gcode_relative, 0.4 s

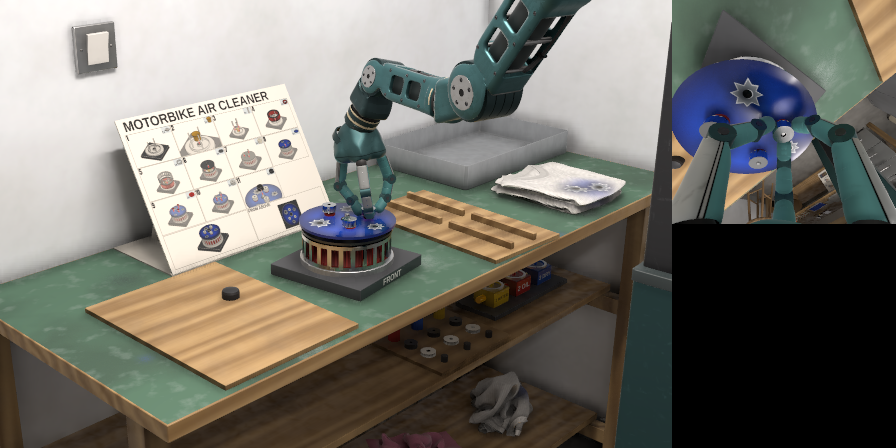R 549 -125 921, -18 -3 -98, -97 -18 18, 24, tips 0 -21 152, 17 10 152, -18 10 153. Base. Camera -537 1197 1541, 62 -70 -36, -75 -66 0

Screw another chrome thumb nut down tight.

G91 G1 X-1.0 Y1.8 Z0.7 A0.1 B-0.1 C47.1 S33.6
M100 (thumb) 0.0 -5.8 0.8
M100 (index) 2.3 2.2 0.6
M100 (middle) -2.7 1.4 -0.2
